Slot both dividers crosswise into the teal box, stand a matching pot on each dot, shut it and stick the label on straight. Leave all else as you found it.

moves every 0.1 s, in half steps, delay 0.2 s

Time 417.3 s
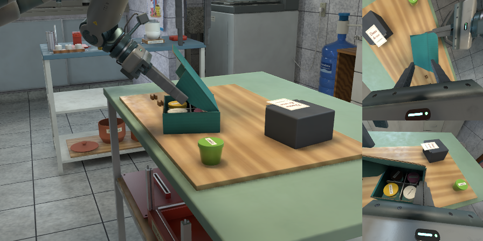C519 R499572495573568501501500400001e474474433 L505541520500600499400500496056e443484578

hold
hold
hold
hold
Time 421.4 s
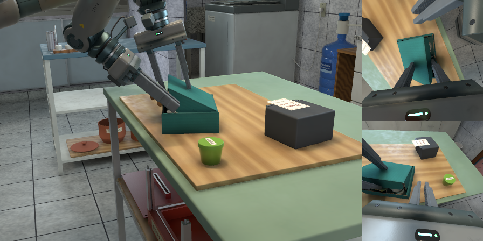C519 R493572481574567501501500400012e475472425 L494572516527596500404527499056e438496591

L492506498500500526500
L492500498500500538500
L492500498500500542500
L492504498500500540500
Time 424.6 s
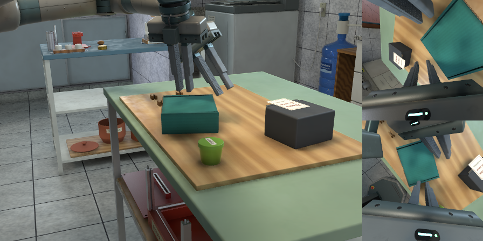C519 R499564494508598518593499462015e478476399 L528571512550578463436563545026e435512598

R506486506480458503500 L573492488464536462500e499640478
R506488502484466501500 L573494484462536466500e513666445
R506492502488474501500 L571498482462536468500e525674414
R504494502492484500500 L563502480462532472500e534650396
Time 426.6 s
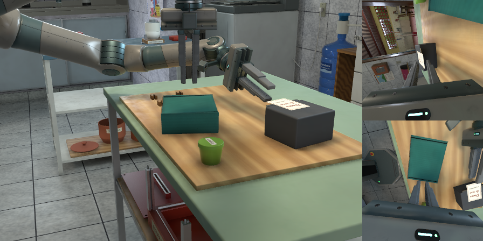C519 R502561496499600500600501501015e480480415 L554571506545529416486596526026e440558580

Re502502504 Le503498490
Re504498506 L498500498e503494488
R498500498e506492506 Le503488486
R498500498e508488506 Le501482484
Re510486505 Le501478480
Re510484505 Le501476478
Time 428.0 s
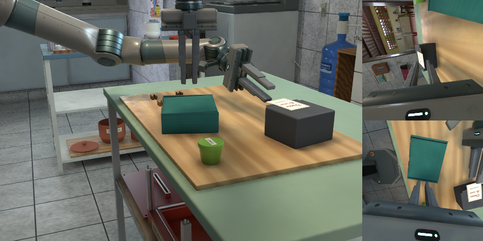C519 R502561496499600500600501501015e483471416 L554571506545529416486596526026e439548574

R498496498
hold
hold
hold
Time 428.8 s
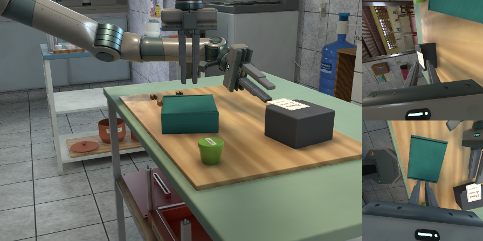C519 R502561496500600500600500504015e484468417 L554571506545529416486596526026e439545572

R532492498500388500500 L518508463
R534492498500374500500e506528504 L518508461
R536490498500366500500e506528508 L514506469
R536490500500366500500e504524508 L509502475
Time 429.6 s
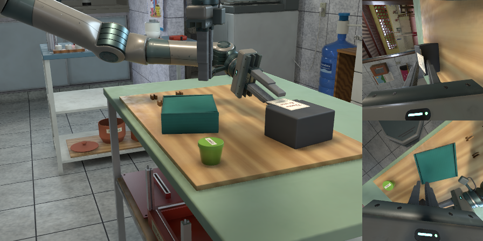C519 R512559496500600500531500595015e485475417 L559574497545529416486596526026e444543563

R506496500500470500500
hold
L496502500
R500498498
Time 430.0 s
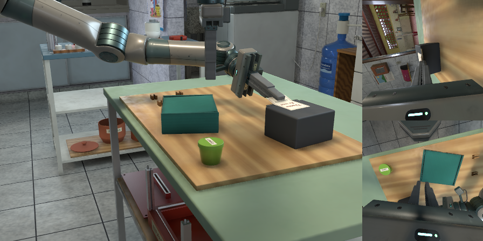C519 R515558496500600500501500600015e486477417 L559573497546529416486596525000e443544563

L496494500
L494484502
L492466504
L486446509
L471442514502496500500e479490555
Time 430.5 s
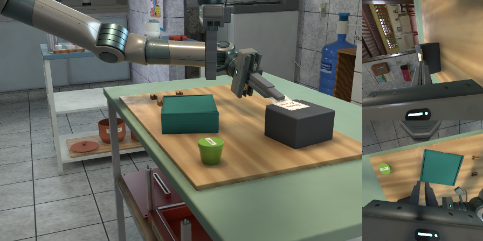C519 R515558496500600500500500600015e486477417 L559573497546529416486596525000e443544563

L453446517502492500500e461496578
L431464518500484500500e434508600
L413478521500478500500
L411490519498476500500
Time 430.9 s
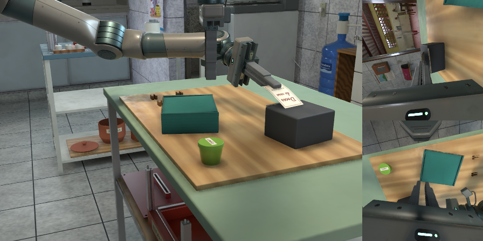C519 R515558496500600500500500600015e486477417 L556565499548530417486596526000e439543572

L423494515498478500500
L438496510498480500500
L450500507500482500500
L452500507500482500500
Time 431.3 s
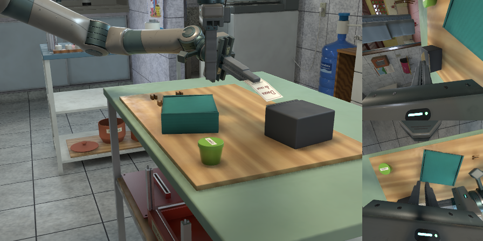C519 R515558496500600500500500600015e486477417 L544562503557530423483595524000e426543590

L452500507500484500500
L448498503498484500500
L450498503498480500500
L450500503498478500500
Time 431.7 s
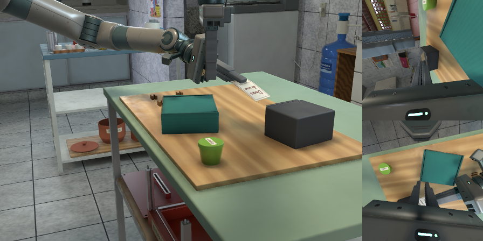C519 R515558496500600500500500600015e486477417 L535563505566530431480595522000e420538599

L454500507500474500500
L459500510500474498500
L459500512500474498500
L451502513500470498500
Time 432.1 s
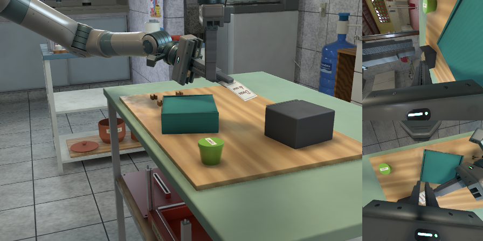C519 R515558496500600500500500600015e486477417 L527563506573530438477596519000e411548599

L435504516500458500500
L417506519500444500500
L403508526500434498500
L398510530500430498500
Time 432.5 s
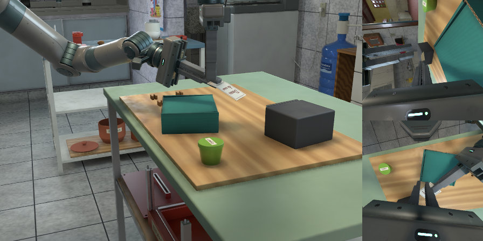C519 R515558496500600500500500600015e486477417 L520564508582529451475596515000e400563593

L404516530500436498500
L417522525500444500500
L439528518500460500500
L460530508500474500500
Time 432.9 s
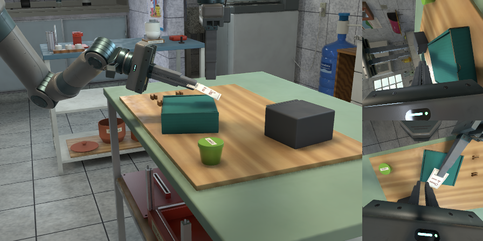C519 R515558496500600500500500600015e486477417 L504566512594529482471596505000e383585573

L478528503
L490522499
L496514498500498500500
hold
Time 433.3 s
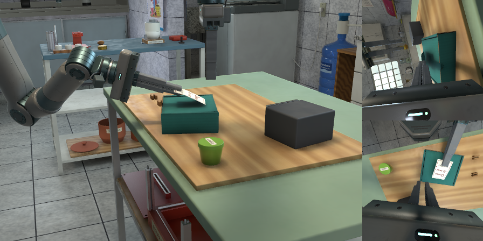C519 R515558496500600500500500600015e486477417 L496571515596529500471596500000e374593561

hold
hold
hold
hold
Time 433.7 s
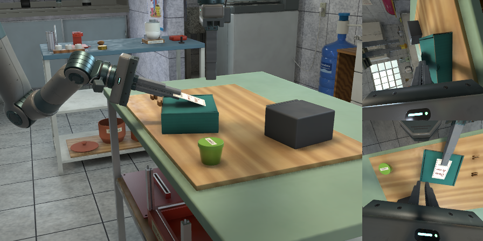C519 R515558496500600500500500600015e486477417 L496573515596529501471596499000e372593560

hold
hold
R496498500
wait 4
R496502506500498500500
R495510514
R492526533
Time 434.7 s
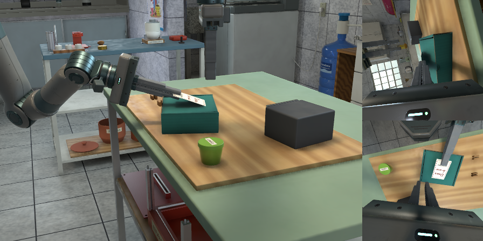C519 R515558496500600500500500600015e486477417 L496573515596529501471596500000e372593560

R487540549
R484552561
R484556567
R484556563
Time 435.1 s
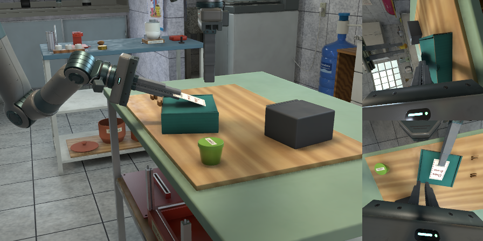C519 R514561500500600500499500600015e485479422 L496573515596529501471596500000e372593560

R483552555
R486546539
R489540523
R493536510
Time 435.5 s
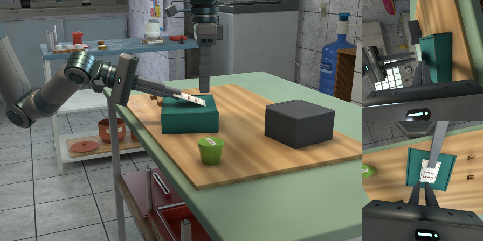C519 R512571511500600499499501600015e484486433 L496573515596529501471596499000e372593560

R494532502
R496526500
R496520498
hold
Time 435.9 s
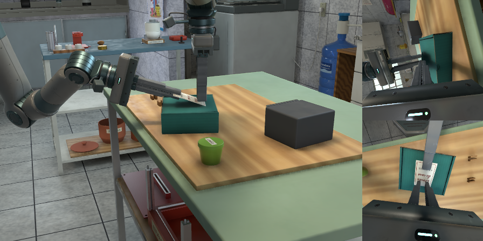C519 R510577514500600500499500600015e483490436 L496573515596529501471596499000e372593560

hold
hold
L500498498
hold
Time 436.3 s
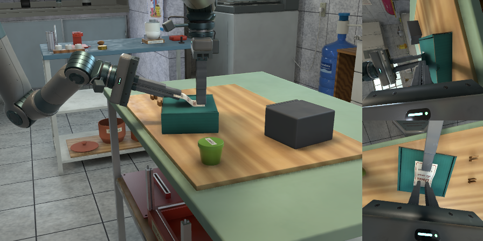C519 R510579514500600500499500600015e483491436 L496573515596529501471596500000e372593560

hold
hold
L498498498500500500513
hold
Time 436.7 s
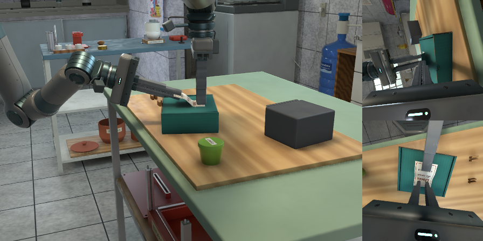C519 R510579514500600500499500600015e483491436 L496573515596529501471596500000e372593560

hold
hold
L494496498
R498510498 L480488499
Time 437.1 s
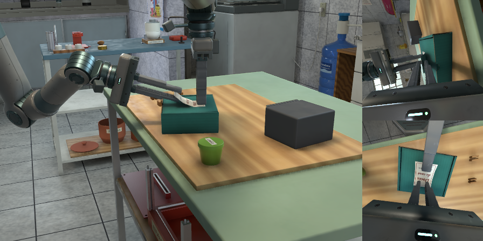C519 R510579514500600500499500600016e483491436 L496573515596529501471596500013e372593560

L462482498
R498512498 L442478497
L432476498
L430476498
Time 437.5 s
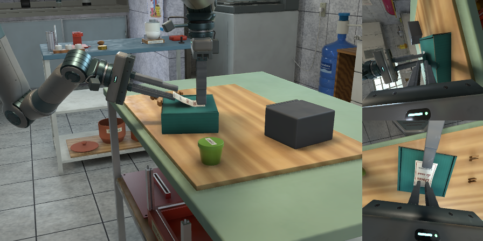C519 R510579514501600500499500600016e483491436 L492571515596529501471596500013e371593560

L438474500500500500527
L452478499
R498506498 L470482500
R498492498 L484490499
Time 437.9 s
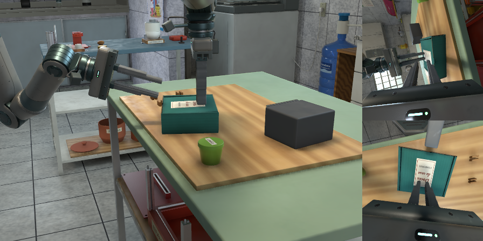C519 R510579514501600500499500600016e483492436 L482568514596529500471596500040e364594561

R488482497
R462480496
R444484495
R448500497
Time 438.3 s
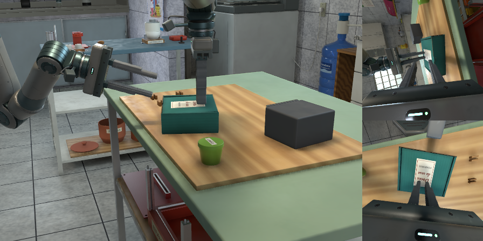C519 R510578514500600500499500600015e483491436 L479566515596530500470596500040e362594561

R468514496
R486522497
R494522498
R498514498
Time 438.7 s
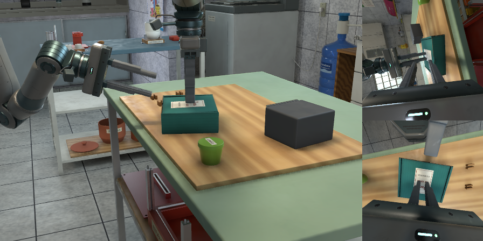C519 R502578514500600500499500600015e484489434 L479566515596529500471596500040e362594561

R498506498
R498492498
R488482499
R462480498
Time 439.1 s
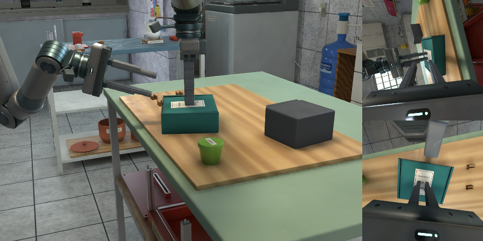C519 R502579514501600500499500600015e484490434 L479566514596529501471596500040e362594561

R444484497
R448500495
R468514496
R486524497
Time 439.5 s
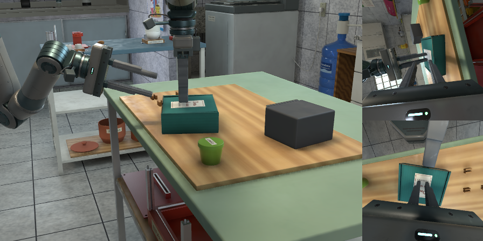C519 R497577514500600500499500600015e484488433 L479566515596529500471596499040e362594561

R496524498500498500500
hold
R498508498
R498502498
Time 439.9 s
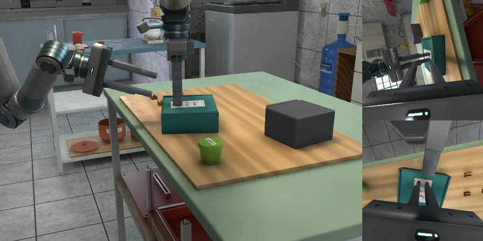C519 R494579514500600500499500600015e484489433 L479566514596529500471596500040e362594561

R498490498
R498470496
R501444488
R506420472
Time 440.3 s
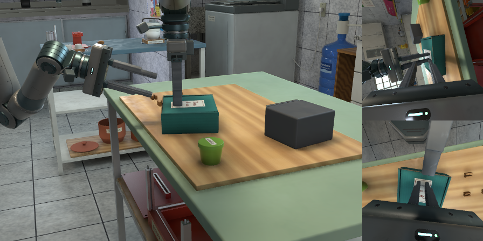C519 R494579514501600500498500600015e484489433 L479566515596530501470596500040e362594561

R513408451500500500540e505442450
R518402435500500500540e504434436
R522404429500500500540
R520412431500500500540
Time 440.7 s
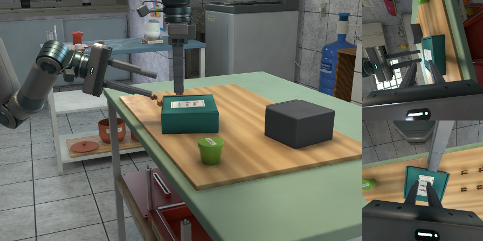C519 R495567510501600500498500600043e485483429 L479566515596529500471596499040e362594561

R517424441500500500533
R511444457
R506464472
R503482486
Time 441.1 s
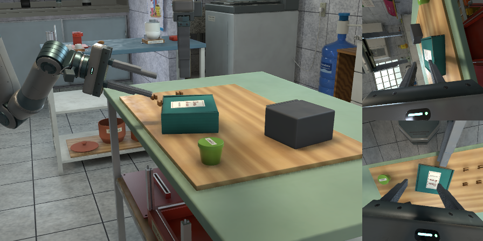C519 R499554499501600500498500600100e485473417 L479566514596529500471596500040e362594561

hold
hold
hold
hold
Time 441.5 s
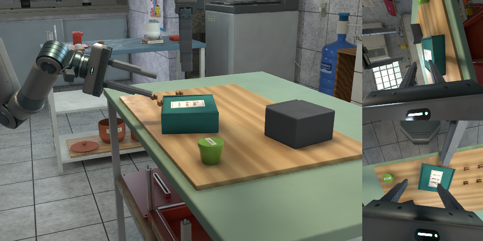C519 R500551497501600500498500600100e485471414 L479566515596529501471596500040e362594561

hold
hold
R498498498
hold
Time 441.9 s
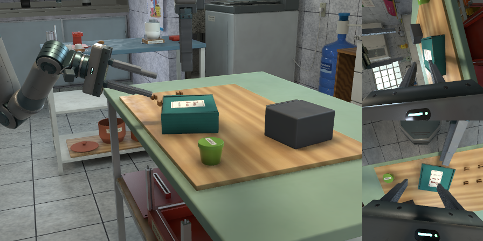C519 R500550497501600500498500600100e485471414 L479566515596529501471596500040e362594561

hold
hold
hold
hold
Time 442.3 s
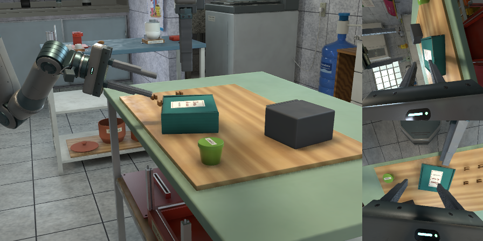C519 R500550497501600500498500600100e485471414 L479566515596529501471596500040e362594561

done
